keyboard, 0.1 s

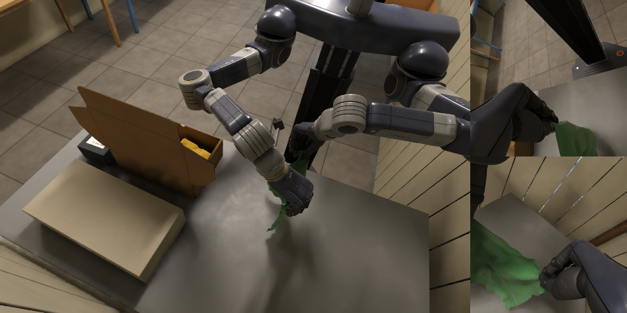R 168 610 304, 3 100 -1, 92 -3 -39, 0, tips 15 43 124, 22 48 125, 5 52 126, -12 47 122, -28 49 109. L 225 610 453, -17 96 -24, 8 -23 -97, 0, tips 13 -44 124, 22 -49 125, 2 -49 126, -12 -47 122, -28 -49 109. Base. Camera 1642, 3 81 59, 100 -4 0

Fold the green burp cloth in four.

R> a11 r5 w4 L> a10 r5 w4 k1 e2
